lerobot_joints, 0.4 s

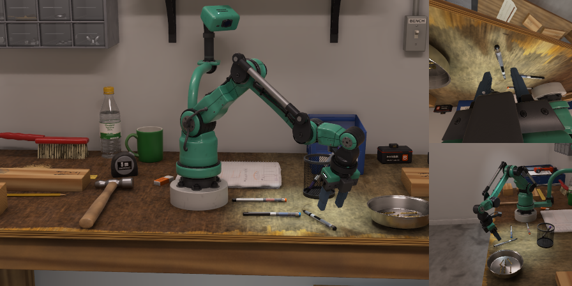R joints 35 49 124 12 111 30, 310 -171 940, -19 37 -91, -89 -46 0, 34. Camera 167 -1687 1456, -7 97 -24, 100 7 -1
{"j1.pos": 34.6, "j2.pos": 48.9, "j3.pos": 124.0, "j4.pos": 12.1, "j5.pos": 111.1, "j6.pos": 30.1, "grip.pos": 45}

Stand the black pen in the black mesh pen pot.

{"j1.pos": 34.1, "j2.pos": 53.3, "j3.pos": 132.2, "j4.pos": 12.3, "j5.pos": 111.0, "j6.pos": 30.7, "grip.pos": 45}
